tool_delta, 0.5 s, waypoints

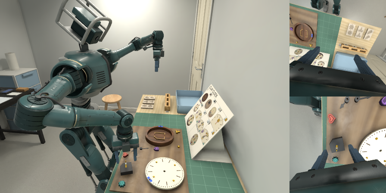R -88 544 576, 0 100 1, 98 0 20, 67. L 82 262 1128, -1 100 0, 13 0 99, 110. Base. Camera 1420, 0 39 92, 100 1 0

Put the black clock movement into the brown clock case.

R499497544500500500500 L499500500500500500500 B500500500
